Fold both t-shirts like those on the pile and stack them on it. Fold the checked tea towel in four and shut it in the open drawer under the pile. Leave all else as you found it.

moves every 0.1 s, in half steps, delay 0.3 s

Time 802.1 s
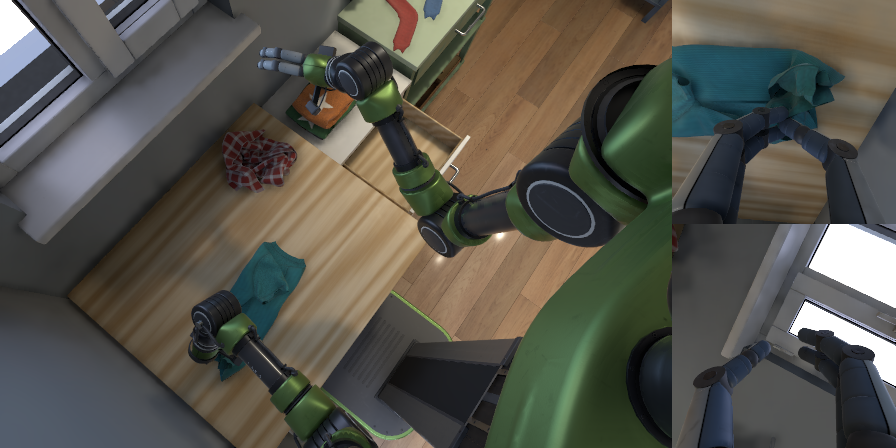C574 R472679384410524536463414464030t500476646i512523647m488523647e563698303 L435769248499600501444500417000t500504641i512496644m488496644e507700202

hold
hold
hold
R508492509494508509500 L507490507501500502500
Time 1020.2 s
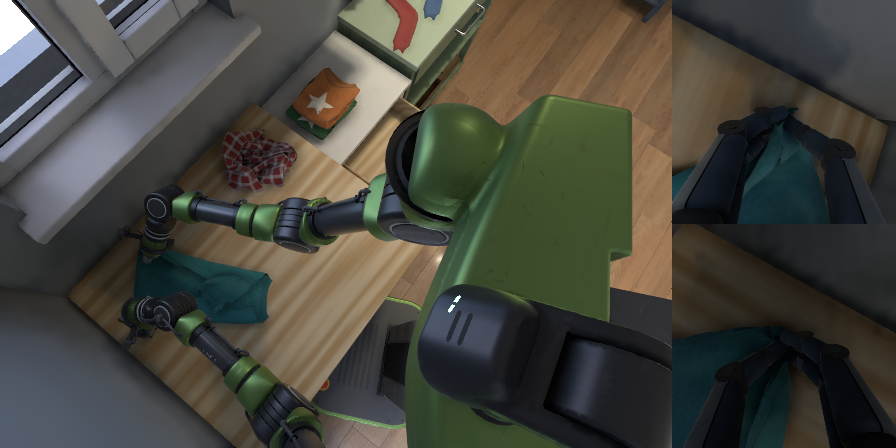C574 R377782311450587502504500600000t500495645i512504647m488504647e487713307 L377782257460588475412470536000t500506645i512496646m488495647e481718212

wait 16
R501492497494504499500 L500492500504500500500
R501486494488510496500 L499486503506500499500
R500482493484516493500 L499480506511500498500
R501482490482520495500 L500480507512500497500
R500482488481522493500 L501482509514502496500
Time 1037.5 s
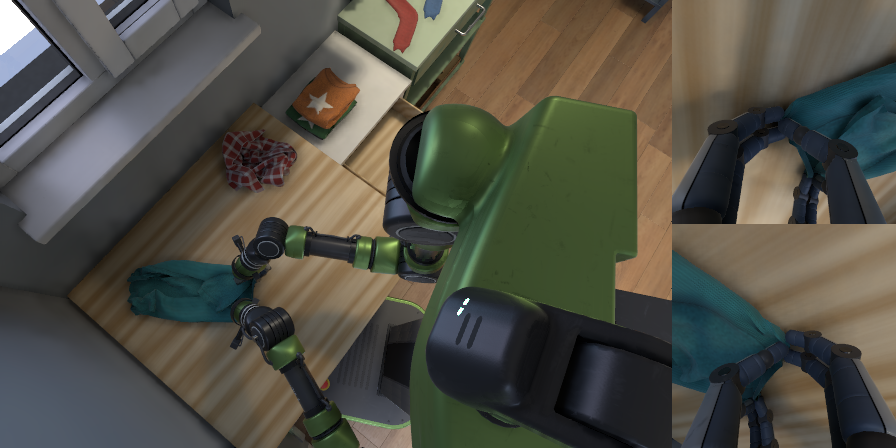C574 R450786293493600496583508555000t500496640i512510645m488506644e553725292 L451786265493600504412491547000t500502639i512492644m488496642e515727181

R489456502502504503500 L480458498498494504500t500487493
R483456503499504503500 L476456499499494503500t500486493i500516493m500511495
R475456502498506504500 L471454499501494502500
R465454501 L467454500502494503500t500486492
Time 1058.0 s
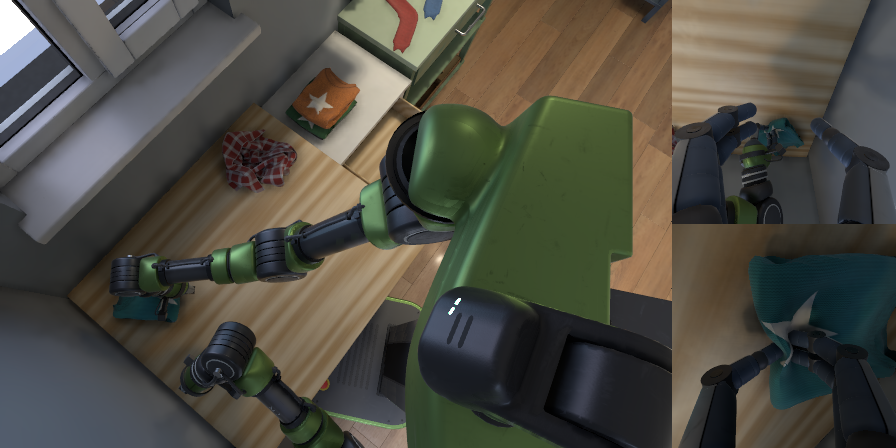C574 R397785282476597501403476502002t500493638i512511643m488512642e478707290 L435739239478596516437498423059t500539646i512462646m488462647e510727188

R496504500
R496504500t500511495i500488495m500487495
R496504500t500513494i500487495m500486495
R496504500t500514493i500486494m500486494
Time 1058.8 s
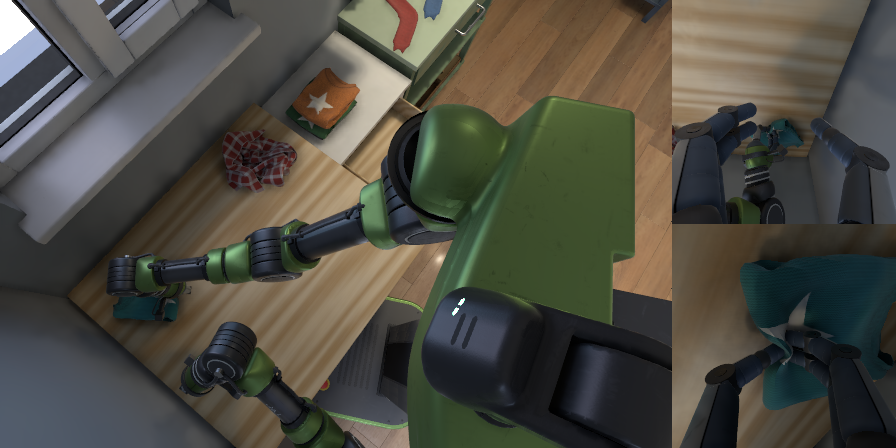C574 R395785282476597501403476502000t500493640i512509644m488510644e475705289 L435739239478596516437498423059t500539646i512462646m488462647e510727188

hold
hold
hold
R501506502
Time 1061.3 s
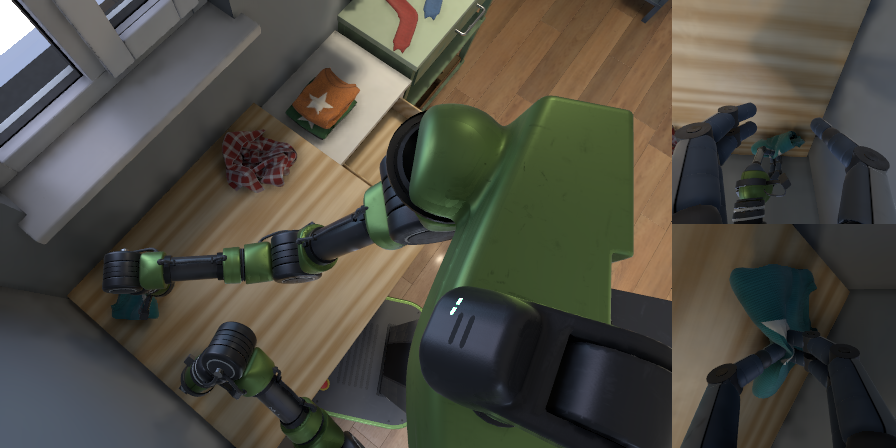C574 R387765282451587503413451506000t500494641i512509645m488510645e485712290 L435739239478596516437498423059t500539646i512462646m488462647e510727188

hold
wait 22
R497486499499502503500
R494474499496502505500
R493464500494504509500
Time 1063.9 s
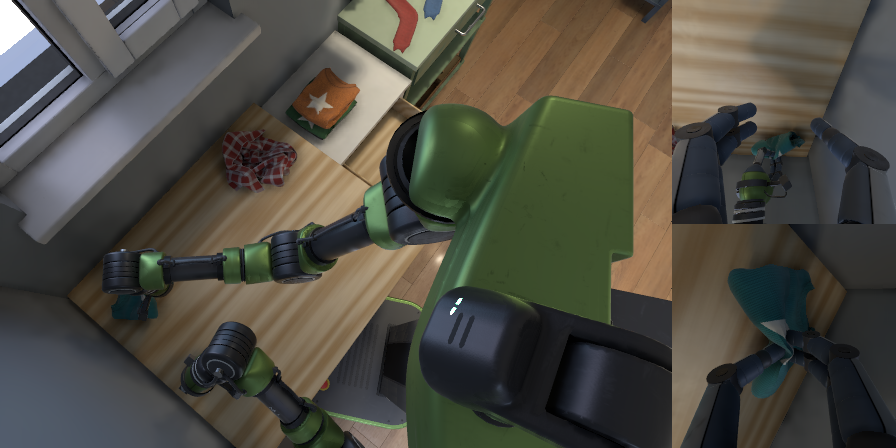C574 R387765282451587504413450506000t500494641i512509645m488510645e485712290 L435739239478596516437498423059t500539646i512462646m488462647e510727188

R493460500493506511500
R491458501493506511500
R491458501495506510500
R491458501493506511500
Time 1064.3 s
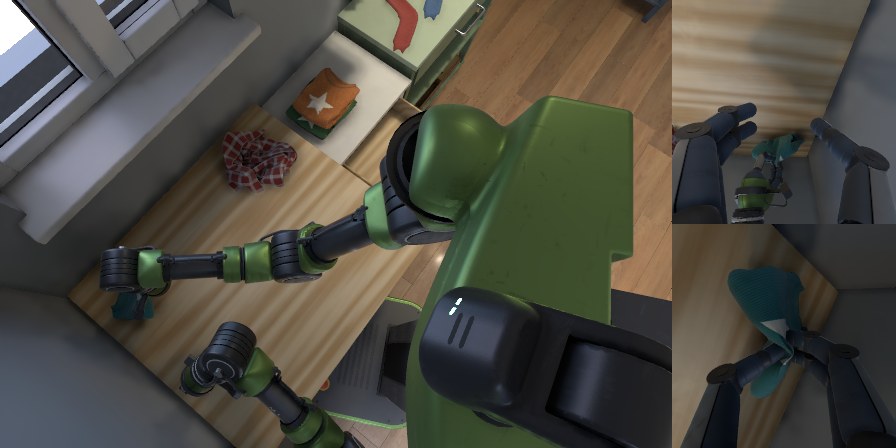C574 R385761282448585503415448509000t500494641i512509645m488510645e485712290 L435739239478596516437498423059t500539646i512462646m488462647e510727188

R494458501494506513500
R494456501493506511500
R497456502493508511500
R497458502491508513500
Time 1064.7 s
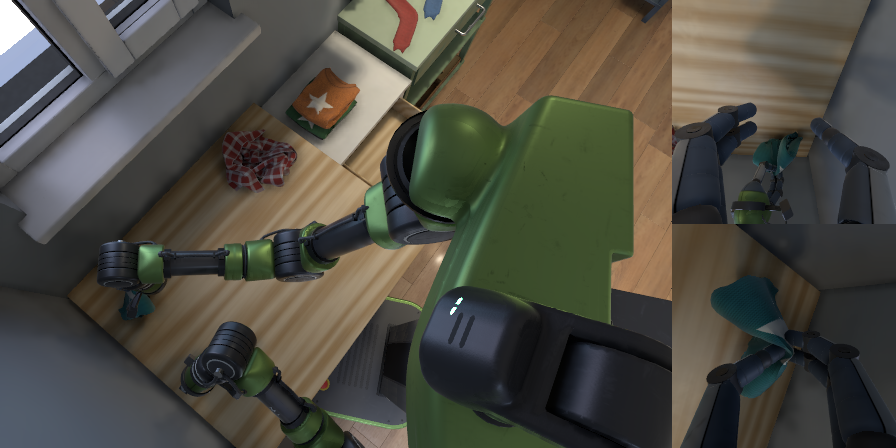C574 R383754282443582502419443513000t500494641i512509645m488510645e486713291 L435739239478596516437498423059t500539646i512462646m488462647e510727188

R499460503491508513500
R498462501490510511500
R500464500488512507500
R503466501486516504500
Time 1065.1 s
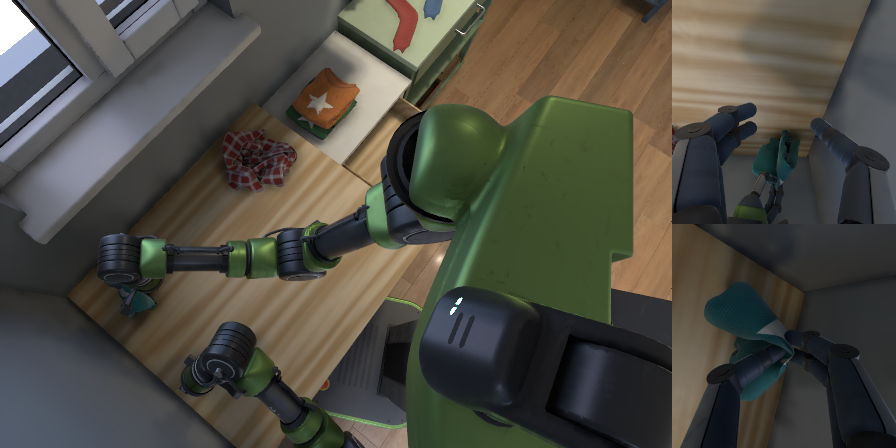C574 R382746282436577501425437520000t500494641i512509645m488510645e487714291 L435739239478596516437498423059t500539646i512462646m488462647e510727188

R507468503483518503500
R509468506479520504500
R511468510477522505500
R514468510479524504500
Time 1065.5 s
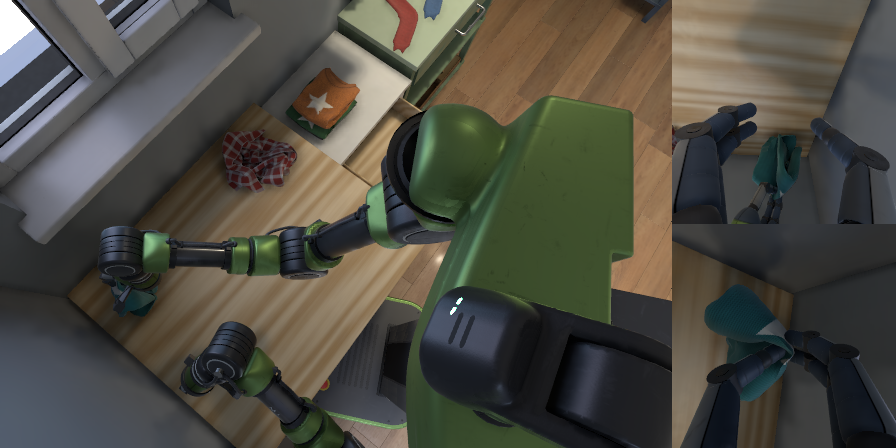C574 R382740283433574501429436531000t500494641i512509645m488510645e488715292 L435739239478596516437498423059t500539646i512462646m488462647e510727188

R515470509479524501500
R517470513479524501500
R518472514478524499500
R520472516478524499500
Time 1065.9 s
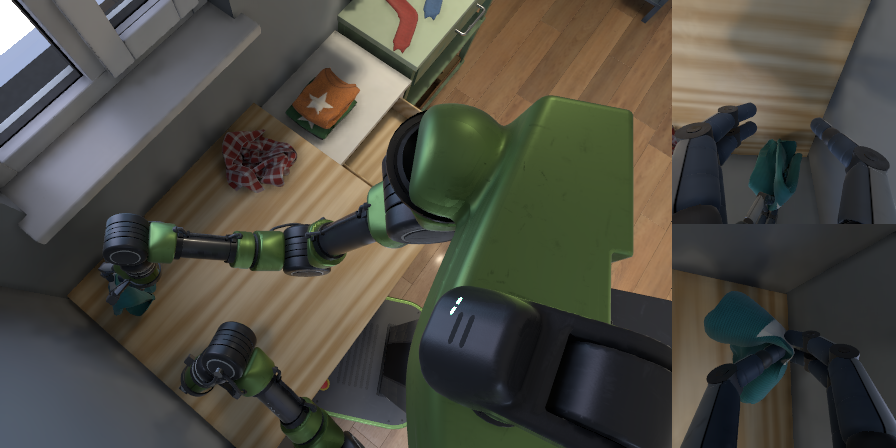C574 R384734284431573500436440548000t500494641i512509645m488510645e490716294 L435739239478596516437498423059t500539646i512462646m488462647e510727188

R521474518477524498500
R522476519478524495500i500485493
R521478518480522494500
R515484512485516495500
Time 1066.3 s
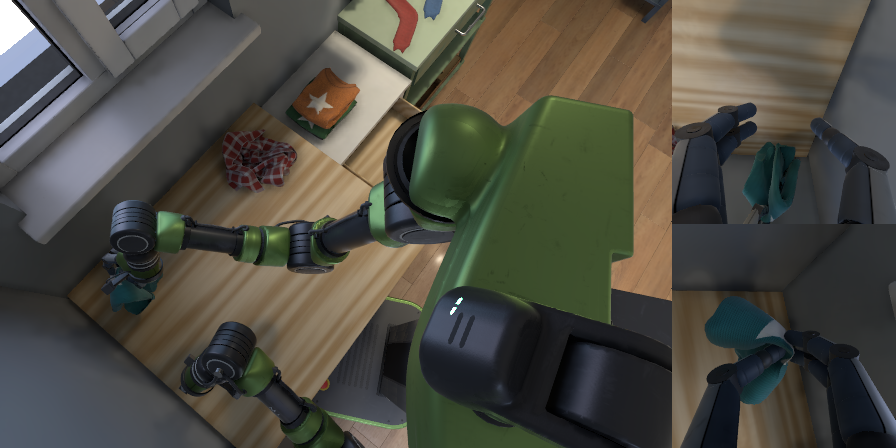C574 R386730287432573501444447564000t500494641i512509645m488510645e492717295 L435739239478596516437498423059t500539646i512462646m488462647e510727188

R509492506
hold
hold
hold
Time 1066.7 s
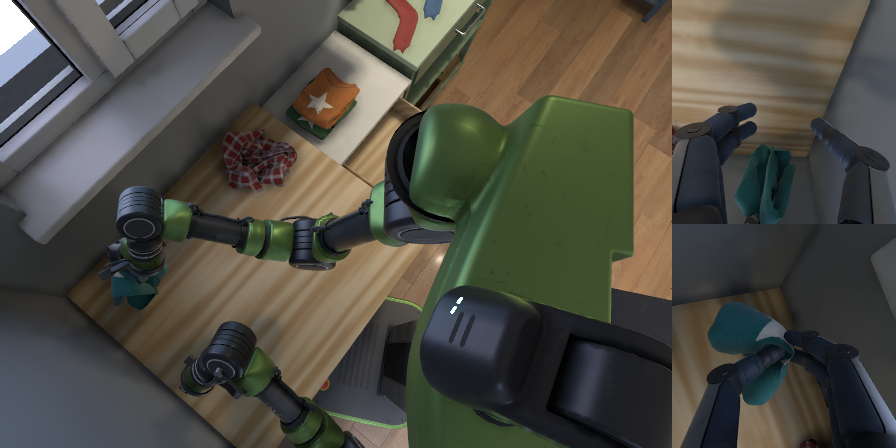C574 R389727289434575501451456575000t500494641i512508645m488510645e494717297 L435739239478596516437498423059t500539646i512462646m488462647e510727188

hold
R510492505494508499500
R517486513486516497500
R522484517481522493500
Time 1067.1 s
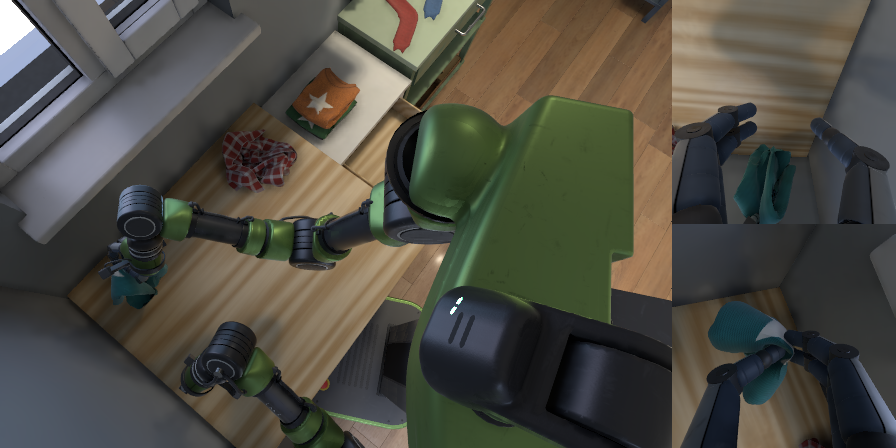C574 R390726290434575501451457576000t500494641i512508645m488510645e494717298 L435739239478596516437498423059t500539646i512462646m488462647e510727188

R523484518482524490500
R523484518484524489500
R523486518486524490500
R524488520487524491500
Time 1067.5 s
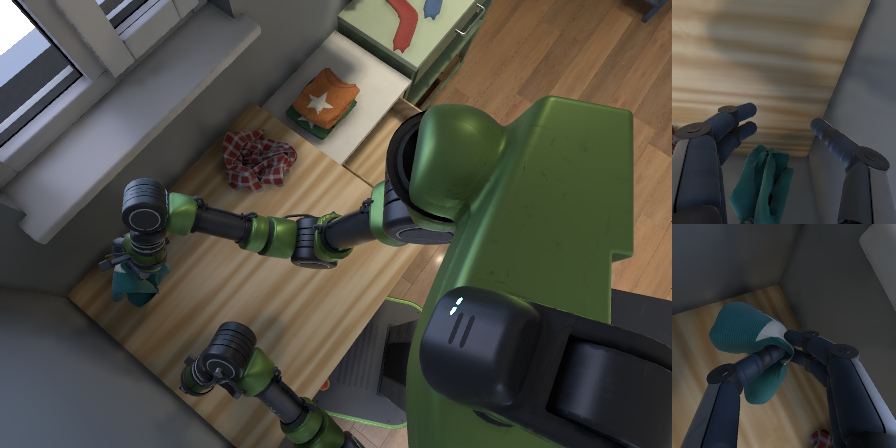C574 R392725291436577501457463582000t500494641i512508645m488510645e495718298 L435739239478596516437498423059t500539646i512462646m488462647e510727188

R526488519489522493500
R526488519489522493500
R527486521489522493500
R527488521490522492500
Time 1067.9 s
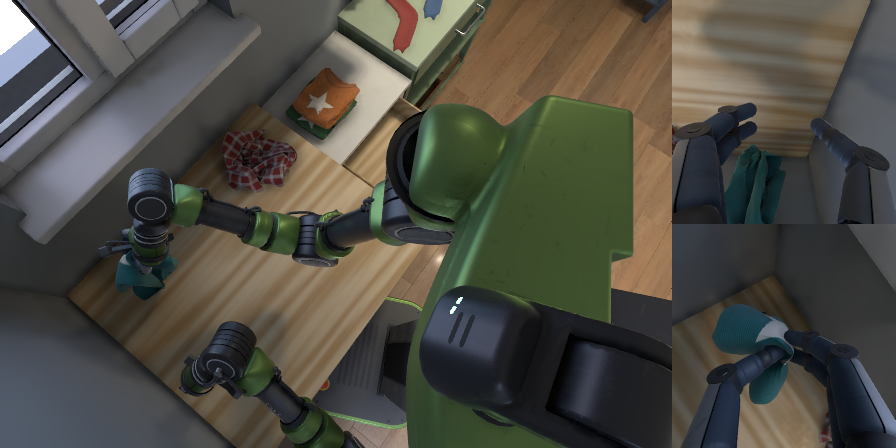C574 R396723295441581503469474591000t500494641i512508645m488510645e496718300 L435739239478596516437498423059t500539646i512462646m488462647e510727188

R529488520490522492500
R529490520490520492500
R530490521489520493500
R528492522490520495500
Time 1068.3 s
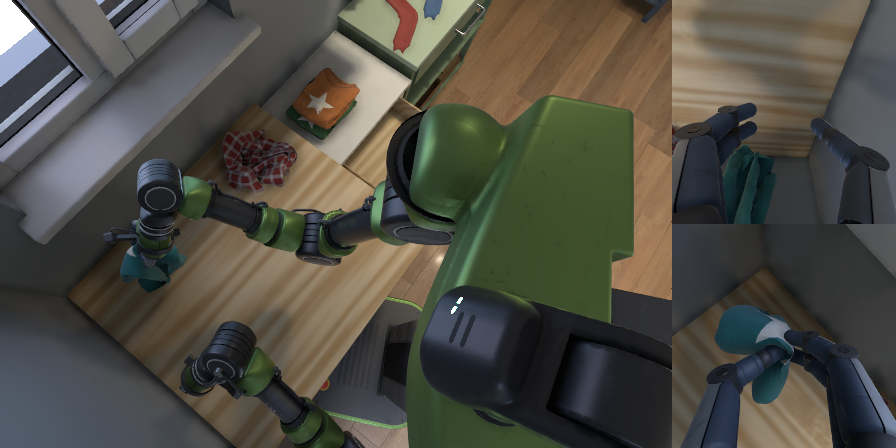C574 R401721299446584505480482596000t500494641i512508645m488510645e498719301 L435739239478596516437498423059t500539646i512462646m488462647e510727188

R528492522490520495500
R530492521491518494500
R530492521491518494500
R529494520491518494500
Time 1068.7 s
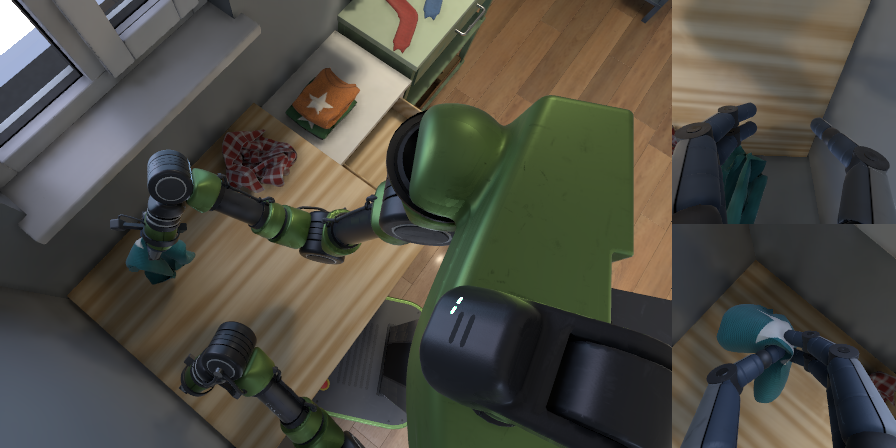C574 R406719303450586506492489599000t500494641i512508645m488510645e500720302 L435739239478596516437498423059t500539646i512462646m488462647e510727188

R529494520491518494500
R528494518492516495500
R527496521492516495500
R526496519492516495500
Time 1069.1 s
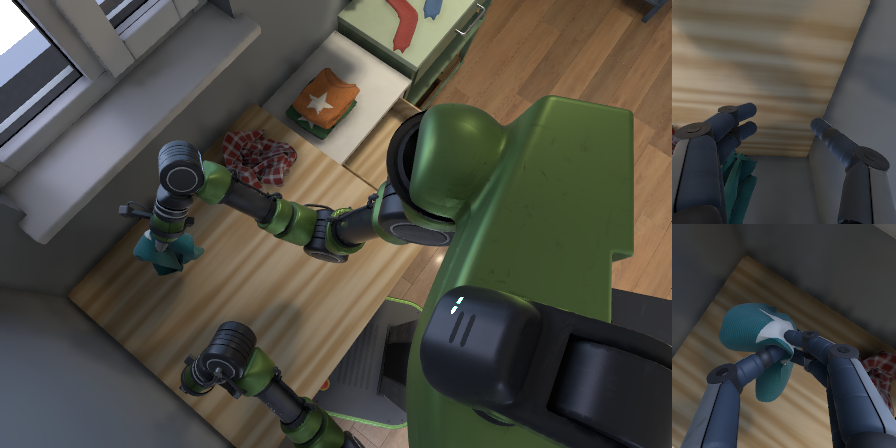C574 R411718307454588506502494600000t500494641i512508645m488510645e503721303 L435739239478596516437498423059t500539646i512462646m488462647e510727188

R525496517492514495500
R524498516494514494500
R521498515495512496500
R516498511
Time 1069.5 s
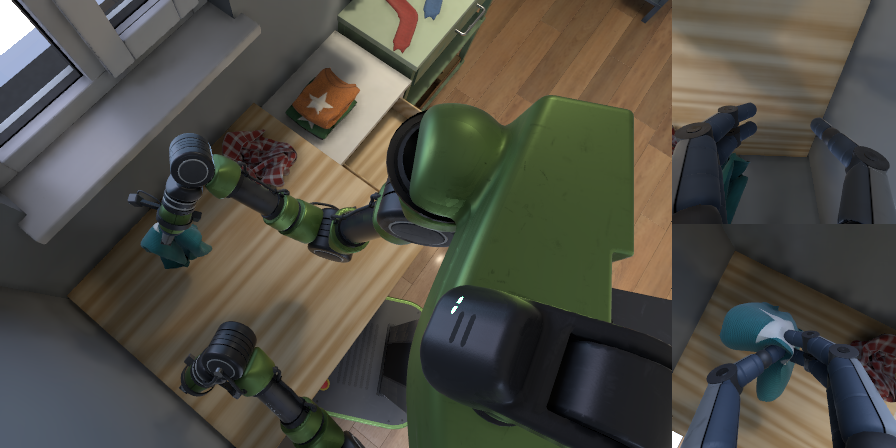C574 R415718310457590506512499599000t500494641i512508645m488510645e505722304 L435739239478596516437498423059t500539646i512462646m488462647e510727188

hold
hold
hold
hold
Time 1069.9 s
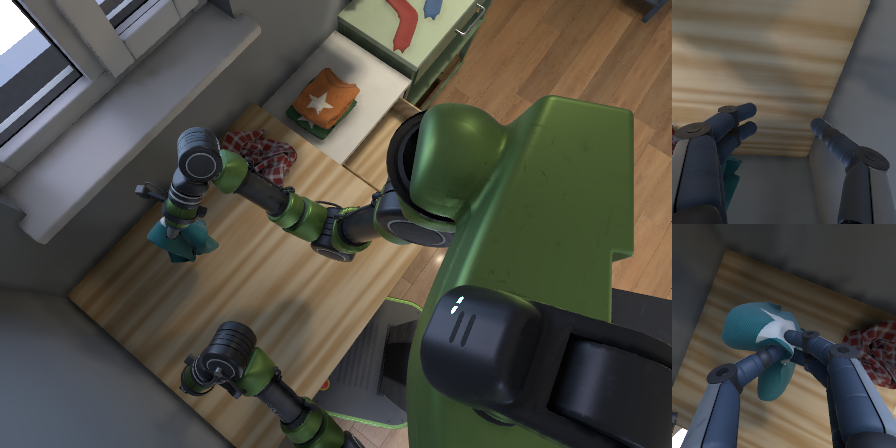C574 R418718313459591506518501598000t500494641i512508645m488510645e507722304 L435739239478596516437498423059t500539646i512462646m488462647e510727188

hold
hold
hold
hold
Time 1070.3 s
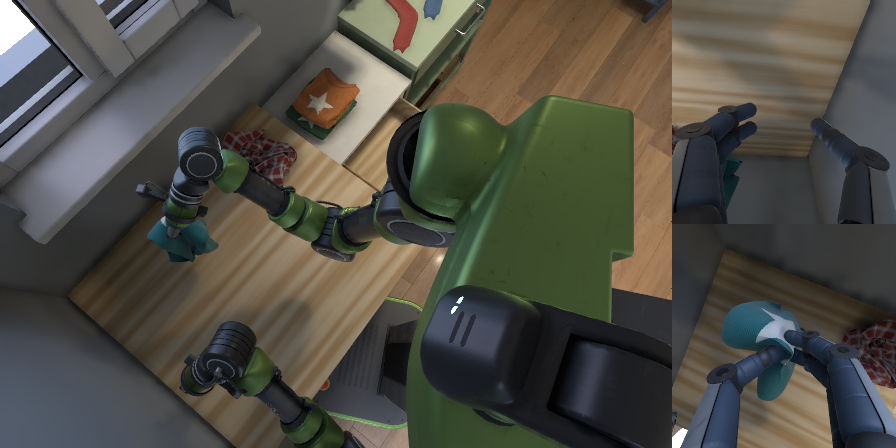C574 R419718313459591506518501598000t500494641i512508645m488510645e507722304 L435739239478596516437498423059t500539646i512462646m488462647e510727188

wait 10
B500500498
B498498488
B496495473
B494493458
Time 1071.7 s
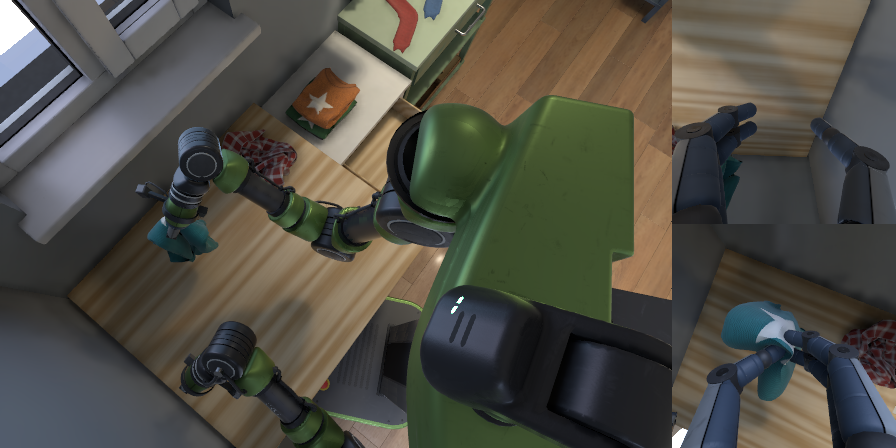C574 R418718313459591506518501598000t500494641i512508645m488510645e507722304 L435739239478596516437498423059t500539646i512462646m488462647e510727188

B493491445
B492489435
B491488430
B490488428
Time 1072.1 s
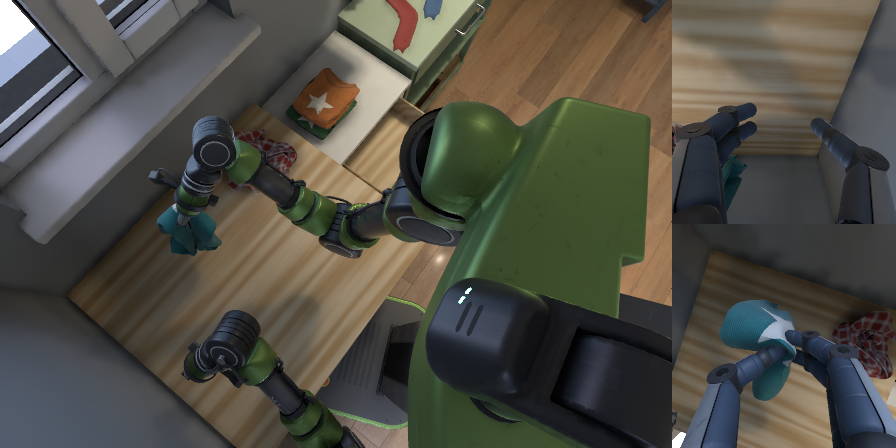C574 R426718322460591509525501597000t500494641i512508645m488510645e514722308 L437739247479596517431498427059t500539646i512462646m488462647e509727192

B490489430
B491490437
R500498496500502500500 B493491447
B495493459
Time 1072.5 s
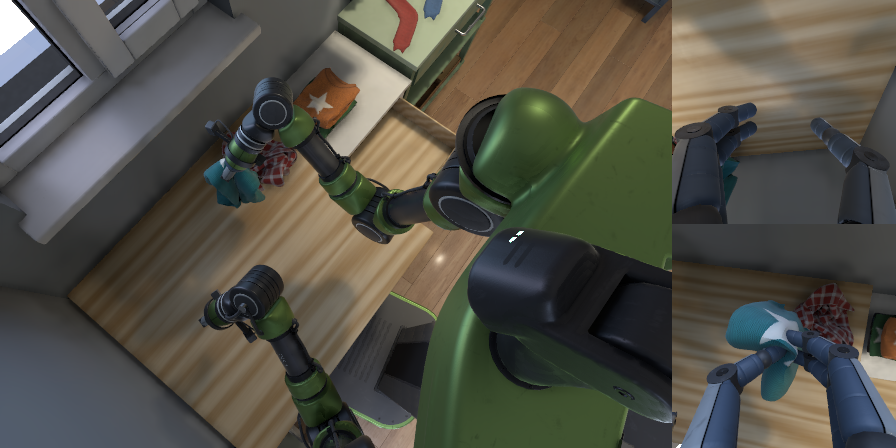C574 R450718348463591517544501590000t500494641i512508645m488510645e534722316 L447739273483596521418498443059t500539646i512462646m488462647e505727203

B497496474
hold
hold
hold
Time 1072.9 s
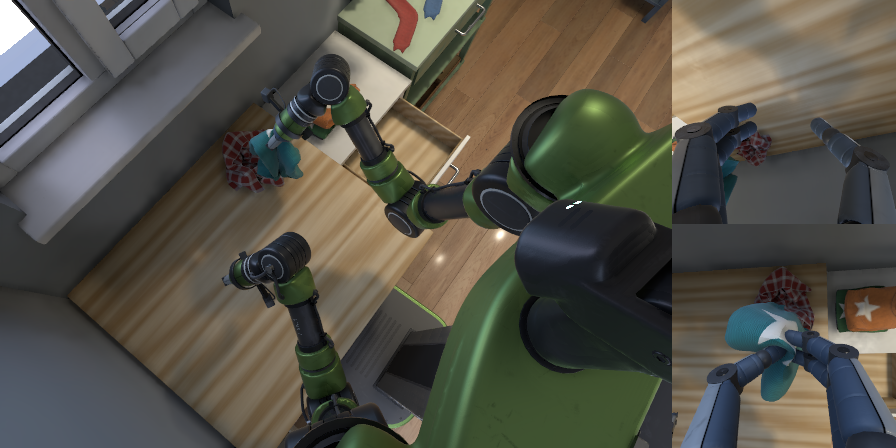C574 R474718365466591523559502581000t500494641i512508645m488510645e551722320 L458739291486596523410498457059t500539646i512462646m488462647e504727213

hold
hold
hold
hold
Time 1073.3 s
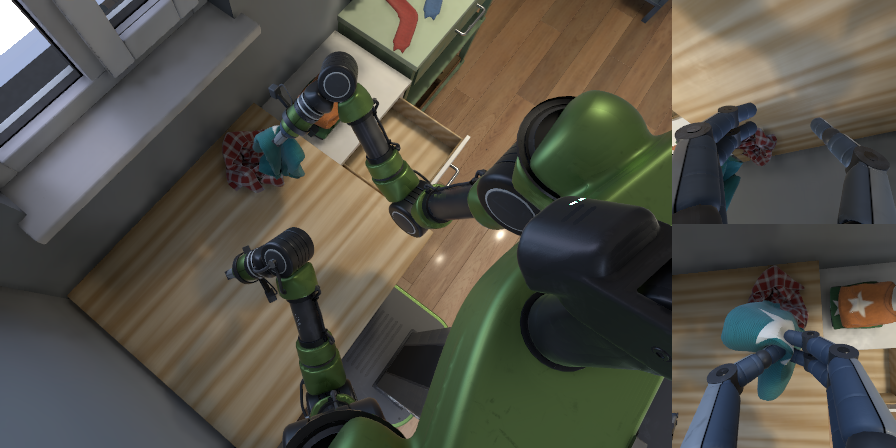C574 R476718366467591523560501580000t500494641i512508645m488510645e552722320 L459739292487596524409498458059t500539646i512462646m488462647e504727214

hold
hold
hold
hold
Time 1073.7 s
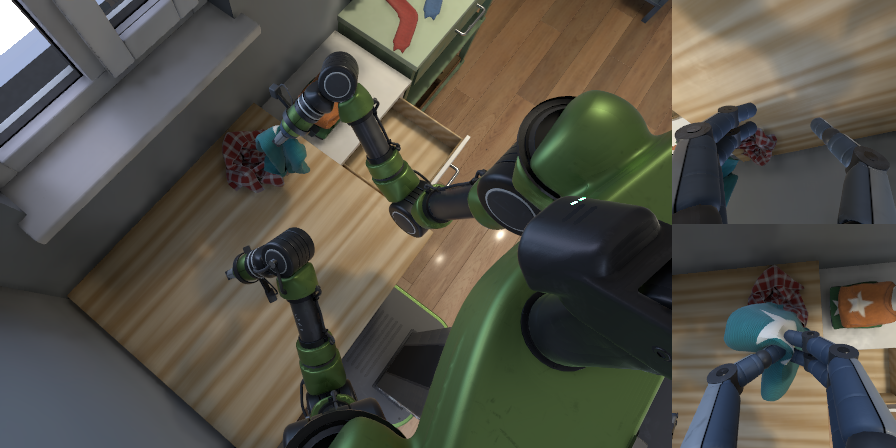C574 R476718366467591523560502580000t500494641i512508645m488510645e552722320 L459739292487596524409498458059t500539646i512462646m488462647e504727214

hold
hold
hold
hold
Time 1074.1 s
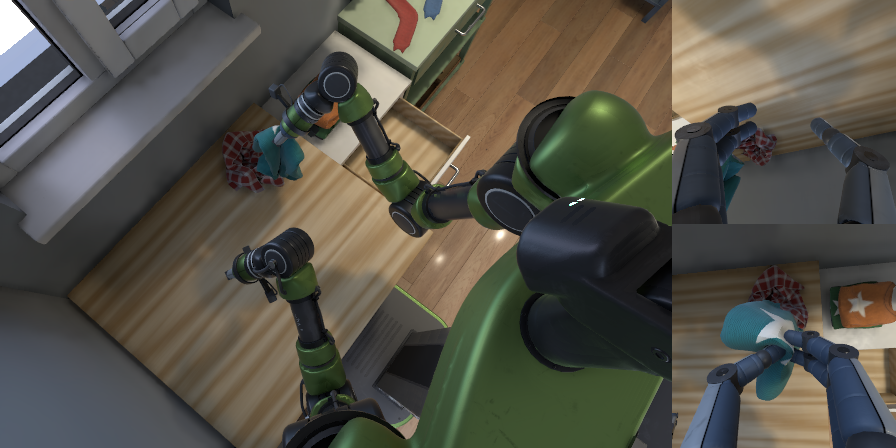C574 R476718366467591524560501580000t500494641i512508645m488510645e552722320 L459739292487596524409498458059t500539646i512462646m488462647e504727214

hold
hold
hold
hold
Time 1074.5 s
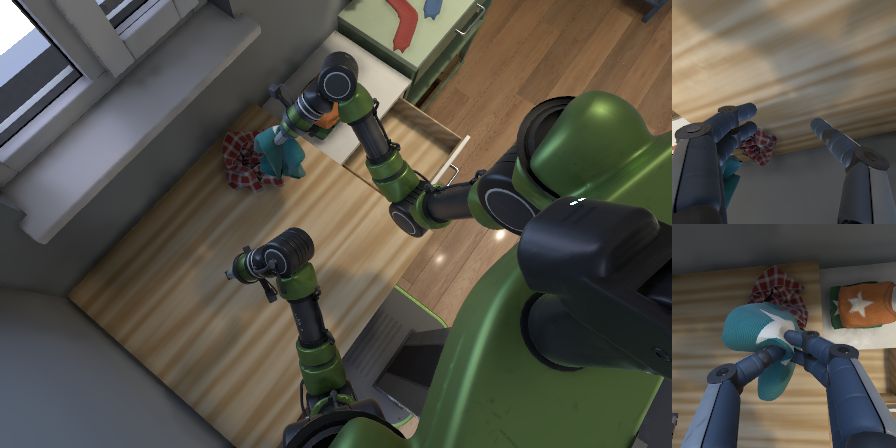C574 R476718366467591524560501580000t500494641i512508645m488510645e552722320 L459739292487596524409498458059t500539646i512462646m488462647e504727214

hold
hold
hold
hold
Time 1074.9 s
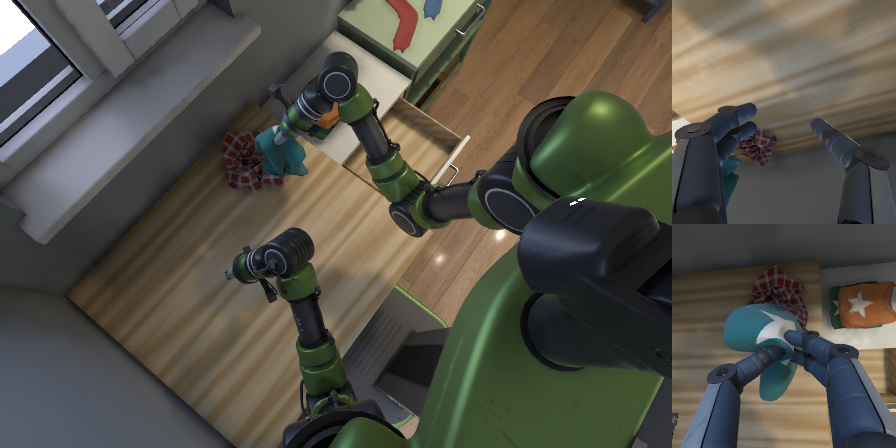C574 R476718366467591524560501580000t500494641i512508645m488510645e552722320 L459739292487596524409498458059t500539646i512462646m488462647e504727214

hold
hold
hold
hold
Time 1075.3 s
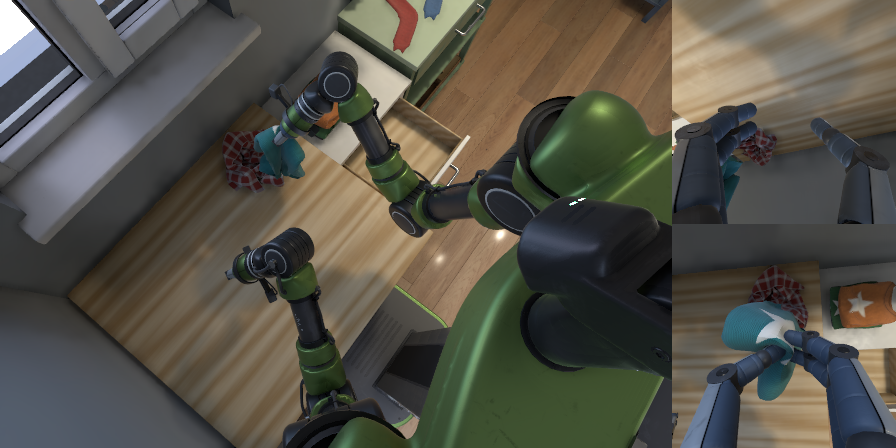C574 R476718366467591524560501580000t500494641i512508645m488510645e552722320 L459739292487596524409498458059t500539646i512462646m488462647e504727214

hold
hold
hold
hold
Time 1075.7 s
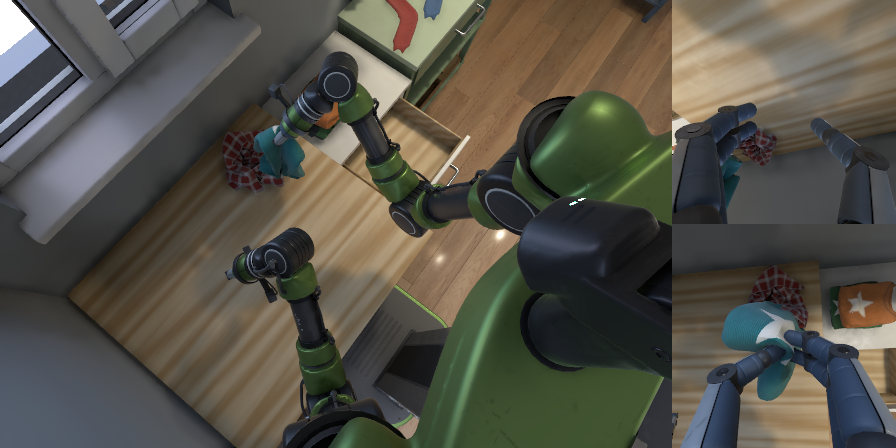C574 R476718366467591524560501580000t500494641i512508645m488510645e552722320 L459739292487596524409498458059t500539646i512462646m488462647e504727214

hold
hold
hold
R507498515504500502500 L500498504500502500500t500502500i500499500m500498500
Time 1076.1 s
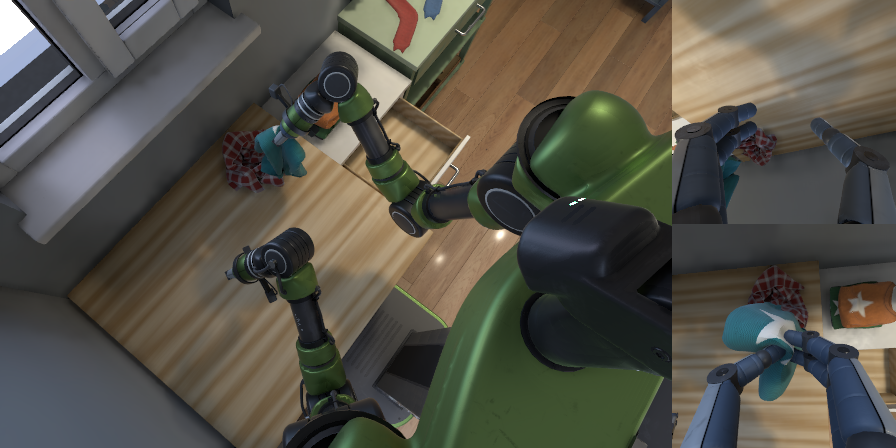C574 R476718366467591524560501580000t500494641i512508645m488510645e552722320 L459739292487596524409498458059t500539646i512462646m488462647e504727214

R512498530509500506500 L497500511500506500500t500505500i500495500m500495500
R517500546510502505500 L496500517500508500500t500505500
R520502551512502504500 L496500519500508500500
R521502556511502503500 L497498521501508502500
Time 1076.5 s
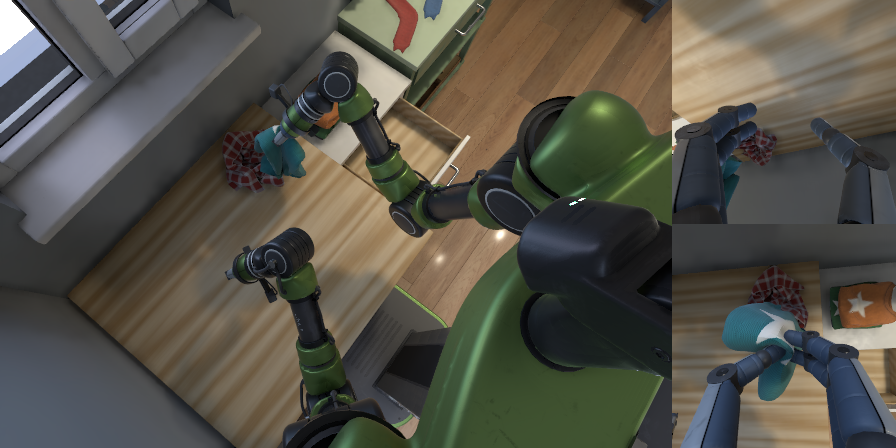C574 R476718367466591524560501580000t500494641i512508645m488510645e553722320 L459739293487596524409498458060t500539646i512462646m488462647e504727214

R522502557512502500500 L497498521501510502500
R521502560511504498500 L497498521500510500500
R523502563512504497500 L496498524500510500500
R525504567512504497500 L494500525500510500500
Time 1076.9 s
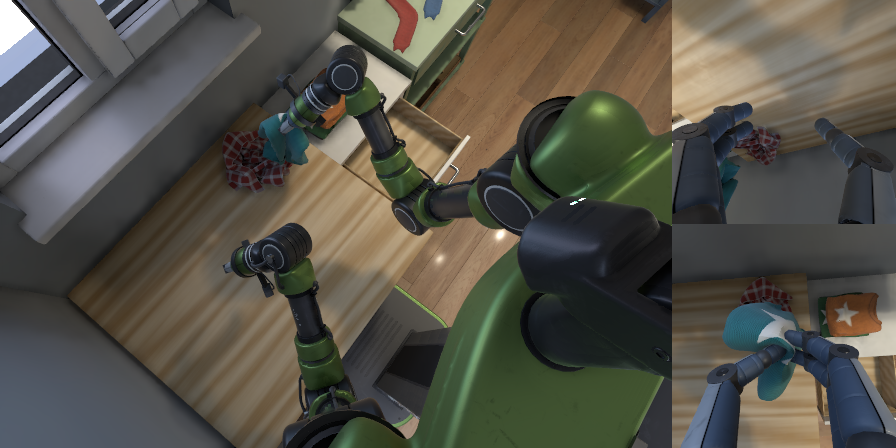C574 R479718376464588530561498579000t500494641i512508645m488510645e554722321 L458739296488596524407498463069t500544646i512458646m488458647e504727216

R526504568511504495500 L494500525500512500500
R526506568510504494500 L495500527501512502500
R526506568509504492500 L494498528501512502500
R527506570509504492500 L494498528501512502500
